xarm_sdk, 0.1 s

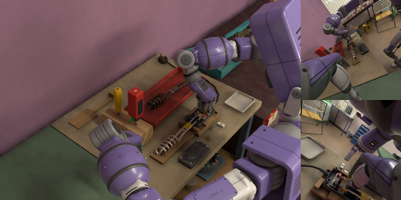R 455 -93 919, -1 0 -100, -100 -5 1, 3, tips 15 35 124, 16 60 125, 6 45 62, -10 43 55. L 435 324 983, 1 0 -100, -23 97 0, 66, tips 15 8 124, 16 -102 125, 6 -43 74, -10 -40 66. Base. Camera -154 909 1926, 51 -57 -64, -74 -68 2
right.set_servo_cartesian([454.7, -92.8, 919.1, 179.6, 0.3, -87.1])
right.set_gripper_position(26)
right.move_thumb(15.3, 34.5, 123.9)
right.move_index(15.7, 60.2, 125.2)
right.move_middle(6.5, 44.8, 62.3)
right.move_ring(-10.1, 43.3, 55.4)
left.set_servo_cartesian([434.9, 323.9, 983.4, -179.8, 0.4, -167.0])
left.set_gripper_position(583)
left.move_thumb(15.4, 8.2, 124.2)
left.move_index(15.6, -101.8, 125.1)
left.move_middle(6.1, -43.5, 74.0)
left.move_ring(-10.1, -40.3, 65.9)
base.move(0.0, 0.0, 0.0)

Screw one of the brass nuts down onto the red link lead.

right.set_servo_cartesian([455.6, -91.6, 918.1, 179.7, 0.3, -87.1])
right.set_gripper_position(5)
right.move_thumb(16.2, 41.5, 121.9)
right.move_index(16.6, 53.8, 123.5)
right.move_middle(6.4, 44.8, 62.2)
right.move_ring(-10.0, 43.3, 55.3)
left.set_servo_cartesian([435.2, 323.9, 983.4, -179.9, 0.5, -167.0])
left.set_gripper_position(582)
left.move_thumb(15.4, 8.0, 124.3)
left.move_index(15.7, -101.6, 125.0)
left.move_middle(6.1, -43.7, 73.8)
left.move_ring(-10.1, -40.3, 66.0)
